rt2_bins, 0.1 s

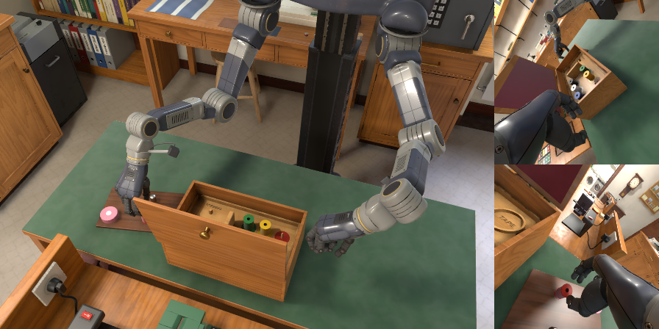R 663 -333 83, 1 0 -100, 100 7 1, 31, tips 15 24 124, 24 70 126, 6 70 126, -10 40 66, -21 39 59. L 656 204 187, 20 1 -98, -5 100 0, 30, tips 15 -24 124, 24 -70 126, 6 -69 125, -10 -40 66, -22 -39 60. Base. Camera 1179 239 1040, -61 -28 -75, -40 92 -2

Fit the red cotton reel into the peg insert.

0 128 128 126 128 128 128 153 129 123 129 128 133 128 128 133 128 128 128 128 128 128 128 128 128 128 128 128 128 175 128 128 128 128 128 128 128 128 128 128 128 128 128 128 128 128 128 128
